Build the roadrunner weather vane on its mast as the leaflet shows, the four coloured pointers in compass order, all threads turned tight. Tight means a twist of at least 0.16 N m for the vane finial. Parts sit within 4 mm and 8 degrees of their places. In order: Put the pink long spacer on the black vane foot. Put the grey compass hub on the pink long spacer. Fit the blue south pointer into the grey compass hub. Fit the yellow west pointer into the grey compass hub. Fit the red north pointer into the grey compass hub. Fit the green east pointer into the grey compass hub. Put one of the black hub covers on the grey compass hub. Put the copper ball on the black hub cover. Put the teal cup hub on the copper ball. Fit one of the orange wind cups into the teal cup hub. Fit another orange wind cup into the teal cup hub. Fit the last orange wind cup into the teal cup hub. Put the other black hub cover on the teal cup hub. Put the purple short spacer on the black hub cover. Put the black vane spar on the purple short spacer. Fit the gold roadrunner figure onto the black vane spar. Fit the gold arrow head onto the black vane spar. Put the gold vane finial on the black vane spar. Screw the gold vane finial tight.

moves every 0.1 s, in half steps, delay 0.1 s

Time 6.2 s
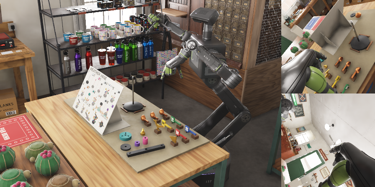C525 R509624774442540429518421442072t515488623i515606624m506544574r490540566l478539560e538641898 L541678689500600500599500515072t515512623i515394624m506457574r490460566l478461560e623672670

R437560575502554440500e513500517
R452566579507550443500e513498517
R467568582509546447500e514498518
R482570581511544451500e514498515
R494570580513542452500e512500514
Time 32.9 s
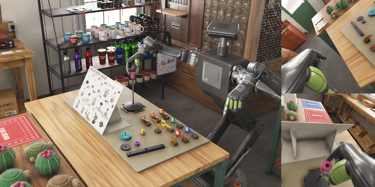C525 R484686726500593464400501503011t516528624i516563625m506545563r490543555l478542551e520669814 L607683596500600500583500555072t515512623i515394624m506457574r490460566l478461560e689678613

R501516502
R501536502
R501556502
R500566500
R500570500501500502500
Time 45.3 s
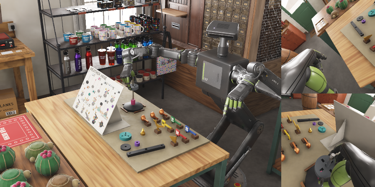C525 R484709725533593483456499410040t515509624i515585626m507545563r490543555l478542550e521677815 L607683596500600500583500555072t515512623i515394624m506457574r490460566l478461560e689678613

R503568501
R503562501
R502548499
R502532499t502518499i501483499
R503514501t501506500i501494500
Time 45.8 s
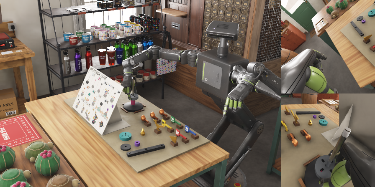C525 R484726725534593483456499410041t514509624i515585626m507545563r490543555l478542550e522681816 L607683596500600500583500555072t515512623i515394624m506457574r490460566l478461560e690678613

Rt500499500i500501500
Rt500497500i500503500
Rt500496500i500505500
Rt501494500i500506500m500499505r500500503l500499504
Rt501496500i500502500m500498507r500499504l500499503
Rt501499500m500498508r500498507l501498506
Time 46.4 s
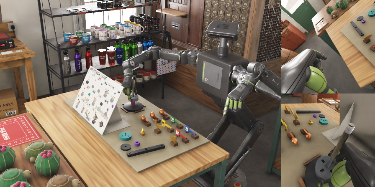C525 R484727725533593483456499410049t514504624i515591626m507545564r490542556l478541551e522682816 L607683596500600500583500555072t515512623i515394624m506457574r490460566l478461560e690678613

Rm500500506r500499504l500500503
Rr500500504l500500503
Rm500501502r500500502l500500502
Rr500500502
Rr500500502
Rl501500501
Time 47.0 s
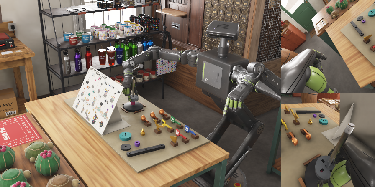C525 R484727725533593483456499410049t515503624i515591626m507544574r490541565l478540558e522682816 L607683596500600500583500555072t515512623i515394624m506457574r490460566l478461560e690678613

Rr500499501
R496488502t500512500i500489500r500499501l501499501
R490470508
R481440515497498499500t500512500i500490500
R471406525497496499500t500502500i500497500
R473384526499496498500t501513498i502487498m500500498r500500498l500501498
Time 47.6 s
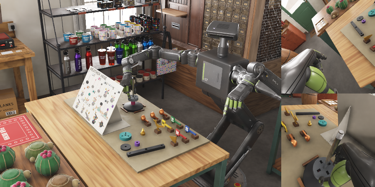C525 R481720727534593483457499410033t515514624i515581626m507544574r490540566l479539559e522681816 L607683596500600500583500555072t515512623i515394624m506457574r490460566l478461560e690678613

R487374514t501522496i502478496m500500497r500500497l500500497e489462481
R510384490500500500500t500506500i500491500m500500501r500500501l500500501e489458481
R541404462502506504500t500502501i499497501r500500502
R567430436503512505500t500501500i500498500m500500501r500501501l500500501
R586456419504514507500t500500501i500498501m500500501r500501500l500500501
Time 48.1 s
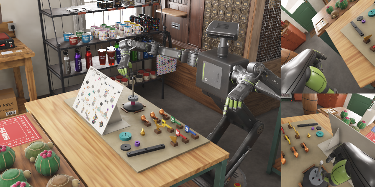C525 R481691726533593483457499410013t515526624i516567625m507544573r490540566l479539559e519672812 L607683596500600500583500555072t515512623i515394624m506457574r490460566l478461560e689678613

R595478407504516507500t499502501i499499501
R598492405504518507500t500501500i500499500
R598498405504518507500t501513497i502488496m500500498r500500498l500500498e481468449
R597498406503518505500t500501500i499500500m499500500r500499500l501500500e480456431
R597496406505518504500i499503501
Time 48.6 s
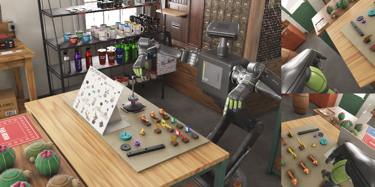C525 R506685702524595482444499417005t516532623i516561624m507544574r490541565l479539559e516665803 L607683596500600500583500555072t515512623i515394624m506457574r490460566l478461560e689678613

R597496406506518506500m500500501r500500501l500500501
R597498406504518507500
R598498408504516507500e505448372
R596502409505516504500e522444365
R594510410505518504500
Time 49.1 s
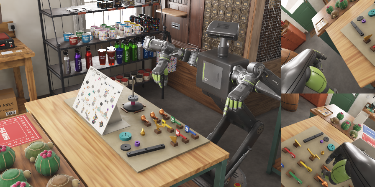C525 R532685676516597484432499427008t515530624i515563625m506544574r490540566l479539560e513652773 L607683595500600500583500555072t515512623i515394624m506457574r490460566l478461560e689678613

R593526412505518504500
R591546416505516504500
R581568424505514504500e556502373
R569586435503512505500e554518391
R558602448502510504500e542556402
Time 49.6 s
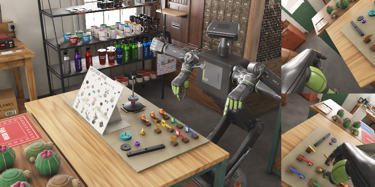C525 R557696653510599488421500438008t515530624i515563625m506544574r490540566l479539560e525645737 L607683595500600500583500555072t515512623i515394624m506457574r490460566l478461560e690677613

R548614458502508504500e525608413
R536612469501506502500e517636431
R525602479e514628456
R517580489500502500500e513596474
R511552496501502502500e513568486
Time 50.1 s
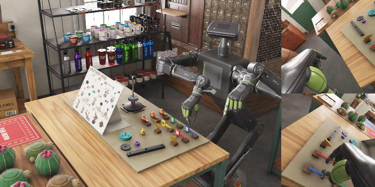C525 R568725641507599489417500444008t515530624i515563625m506544574r490540566l479539560e532672717 L607683595500600500583500555072t515512623i515394624m506457574r490460566l478461560e690677613

R506528499e508542493
R503510501
hold
hold
hold
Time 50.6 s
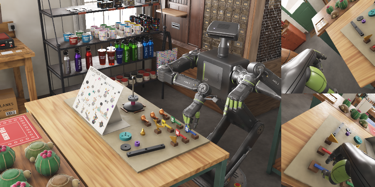C525 R570733640507599490417500444008t515530624i515563625m506544574r490540566l479539560e534682715 L607683596500600500583500555072t515512623i515394624m506457574r490460566l478461560e690677613

hold
hold
R497498504
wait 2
R502498504
hold
R502500504
R501514502
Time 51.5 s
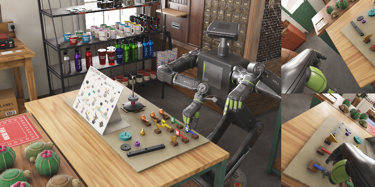C525 R569733640507599490417500444008t515530624i515563625m506544574r490540566l479539560e533682715 L607683596500600500583500555072t515512623i515394624m506457574r490460566l478461560e690677613

R501528502500498500500t500505500i500496500e503532501
R502534504e504546503
R502528504i500496500e505548504
R502516504t500504500i501496500e505532502
Rt500504500i501496500
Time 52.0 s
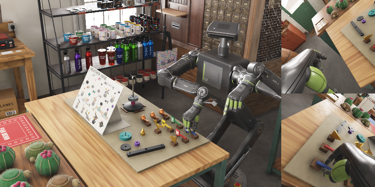C525 R570739640507599490417500444002t515534624i516559625m506544574r490540566l479539560e534690716 L607683596500600500583500555072t515512623i515394624m506457574r490460566l478461560e690677613

R499498503t500504500i501496500
Rt500501500i500499500
Rt500504498i500495498l500500499
R499494503t501508497i501491497m500500497r500500497l501500497
R501482502t501511496i502489496
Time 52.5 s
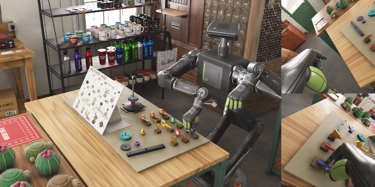C525 R570740640507599490417500444000t515537624i516556625m506544574r490540566l478539559e534691716 L607683596500600500583500555072t515512623i515394624m506457574r490460566l478461560e690677613

R501468502m500500497r500500497l501501497
R501466502t501511496m500500497r500500497l501500497e498474496
R502470504m500500497l500500498e498470496
R502480504i501489496m500500497r500500497l500500498
hold
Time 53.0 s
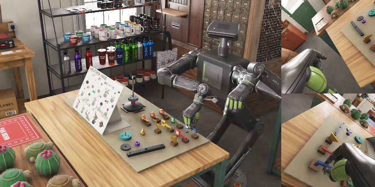C525 R570733640507599490417500444000t515538624i517556625m507544569r491540561l479539555e533687716 L607683596500600500583500555072t515512623i515394624m506457574r490460566l478461560e690677613

Rm500500497r500500497l500501498
hold
R497496504500498500500
R485486506500494500500m500500497r499501499l500501498
R470474512500490500500
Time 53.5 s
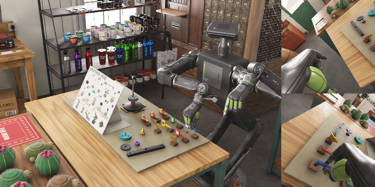C525 R569733640507599490418500443000t515538624i516556625m507544566r491540558l479540552e533686716 L607683595500600500583500555072t515512623i515394624m506457574r490460566l478461560e690677613

R445456521500482500500
R423440531501474502500t502510497m500501499r500501499l500501500
R410434540501468502500
R405436547501464502500e439466597
R401442557501460502500i502490496r500502499e445470608 Le498508496
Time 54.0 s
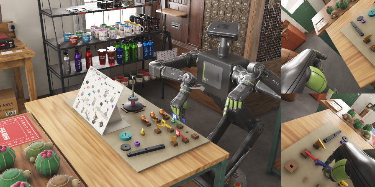C525 R551719647507599492433499426000t515537624i516555625m507545563r490542556l478542551e521680731 L607683596500600500583500555072t515512623i515394624m506457574r490460566l478461560e690677613

R401448565499458503500
R403460573499458503500
R406468579500456504500
R408480587502454504500
R410488590501454502500
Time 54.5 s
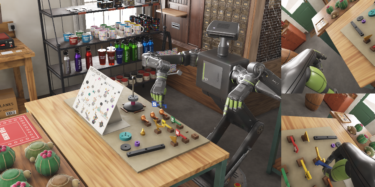C525 R524708666506600495466497406000t515537624i517555625m507545563r490543556l478542551e509676762 L607683596500600500583500555072t515512623i515394624m506457574r490460566l478461560e689678613

R412494594499454503500
R414498597497454504500
R416498596497454504500
R416498596499454503500
R416498596499452503500
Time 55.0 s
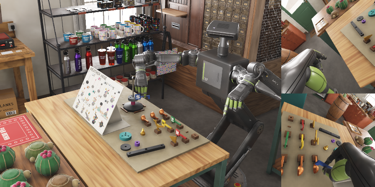C525 R500707691505600495507495400000t515537624i517555625m507545563r490543556l478542551e510681786 L607683596500600500583500555072t515512623i515394624m506457574r490460566l478461560e689678613

R416500596496452502500e502498517
R419504594496456502500
R426510586497460504500
R444530565499468503500
R464548543501476502500
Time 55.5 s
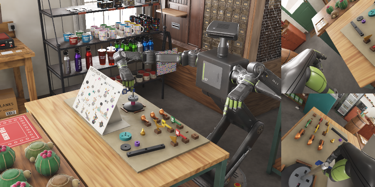C525 R478709715505600494545493411000t515537624i517555625m507545563r490543556l478542551e511682791 L607683596500600500583500555072t515512623i515394624m506457574r490460566l478461560e689678613

R483546523
R494534510501496502500
R499516503
hold
R503498501
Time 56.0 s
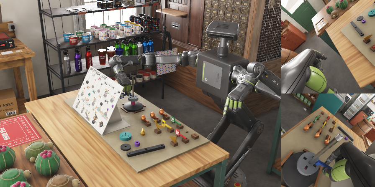C525 R474718719505600495552493415000t515537624i517555625m507545563r490543556l478542551e511686789 L607683596500600500583500555072t515512623i515394624m506457574r490460566l478461560e689678613

hold
hold
R500502504499510503500
R498504508498522505500
R497504511497526506500
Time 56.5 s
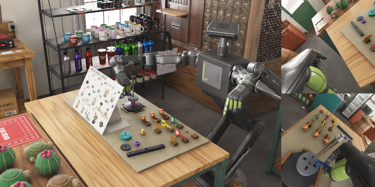C525 R474719719503600495548494412000t515537624i517555625m507545563r490543556l478542551e511686790 L607683596500600500583500555072t515512623i515394624m506457574r490460566l478461560e689678613

R498504508496518505500
R500504504
R501504502
R500504500
R501506502
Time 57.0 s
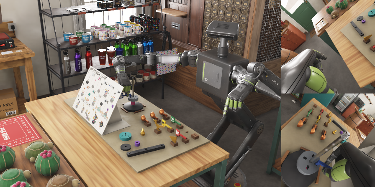C525 R473721721500600493538493408000t515537624i517555625m507545563r490543556l478542551e513687797 L607683596500600500583500555072t515512623i515394624m506457574r490460566l478461560e689678613

R501508502
hold
hold
R503498501
hold
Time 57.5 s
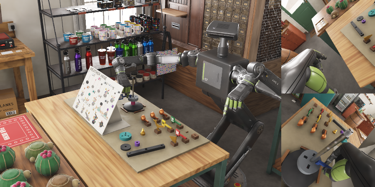C525 R473722721500600493538493408000t515537624i517555625m507545563r490543556l478542551e513688797 L607683596500600500583500555072t515512623i515394624m506457574r490460566l478461560e689678613

hold
hold
R502504504501502502500
R502510504
R501510502
R501508502t502508498i501493498
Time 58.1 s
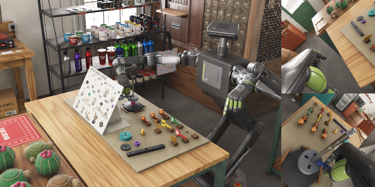C525 R474723721500600493537494407000t515537624i517555625m507545563r490543556l478542551e513689797 L607683596500600500583500555072t515512623i515394624m506457574r490460566l478461560e689678613

Rt500503499i500497499
Rt500499500i500501500
Rt500497500i500503500
Rt500497500
hold
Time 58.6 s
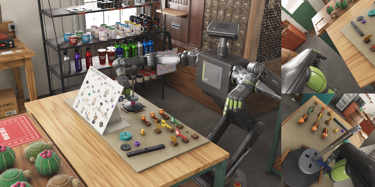C525 R474725721499600493537494407001t515536624i516558625m507545563r490543556l478542551e513689797 L607683596500600500583500555072t515512623i515394624m506457574r490460566l478461560e689678613

Ri499502500m500500502r500499502l500499501
Rt500499500m500500504r500498506l501498505
Rt500499500i499502500m500497506r500499504l500499503
Rm500499507r500497504l501499505
Rm499501504r500498504l500499504
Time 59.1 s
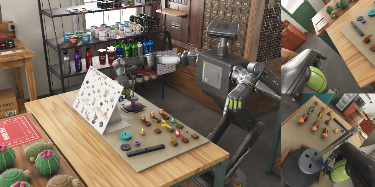C525 R474725721499600493537494407004t515533624i516561625m507543568r490542560l478540555e513689797 L607683596500600500583500555072t515512623i515394624m506457574r490460566l478461560e689678613

Rm499501504
hold
Rm500499503r500500502l501500501
Rt500499500m500500502
R503498501r500501501
Rr500501501
hold
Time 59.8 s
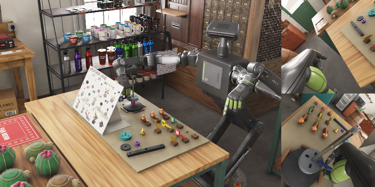C525 R474725720499600493537494407005t515532624i515561625m506544574r490540566l479539559e513689797 L607683596500600500583500555072t515512623i515394624m506457574r490460566l478461560e689678613

hold
R502480504t500498500i500503500e498488501
R502460504e498480501
R501438502e495474496
R503426494499504498500e495474491
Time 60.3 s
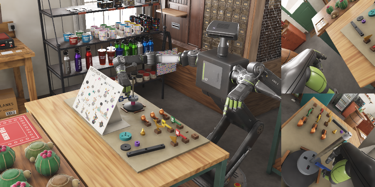C525 R474719721499600493537494407008t515530624i516563625m506544575r490540566l479539559e513687797 L607683596500600500583500555072t515512623i515394624m506457574r490460566l478461560e689678613

R516430471501514497500e493472488
R527446444502526499500
R541470416504538498500
R552488396504548495500
R560496389502554495500
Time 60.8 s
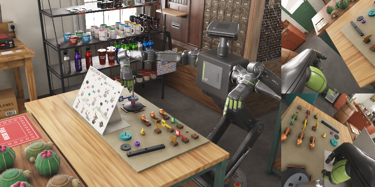C525 R480706707501600495516495401009t515530624i516564625m506544575r490540566l479539559e511681794 L607683596500600500583500555072t515512623i515394624m506457574r490460566l478461560e689678613

R568496392500556496500
R578498398500558496500e489478447
R585496405500558496500
R593496412499558494500
R598496421499558494500
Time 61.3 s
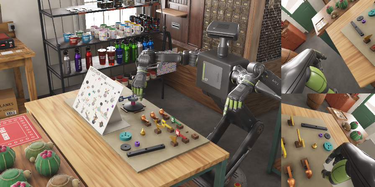C525 R501706678503600496465497407009t515530624i516564625m506544575r490540566l479539559e509677780 L607683596500600500583500555072t515512623i515394624m506457574r490460566l478461560e689678613

R605498429499558494500
R608500439497556495500e515472394
R602508449495550496500
R590522460495542496500
R565554473497532495500
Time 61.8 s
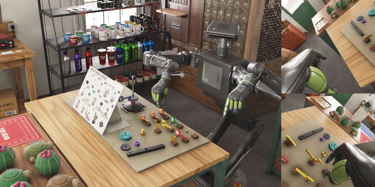C525 R529707661506599492425499434009t515530624i516564625m506544575r490540566l479539559e511671754 L608683595500600500583500555072t515512623i515394624m506457574r490460566l478461560e690678613

R540584485498520496500
R519592494499510498500
R507584501e504540491
R502562504
R500540504
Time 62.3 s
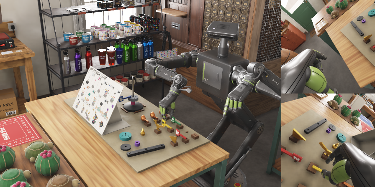C525 R537729657507599490417500445009t515530624i516564625m506544575r490540566l479539559e515681743 L607683596500600500583500555072t515512623i515394624m506457574r490460566l478461560e690677613

R499518503
hold
hold
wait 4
R500498504
hold
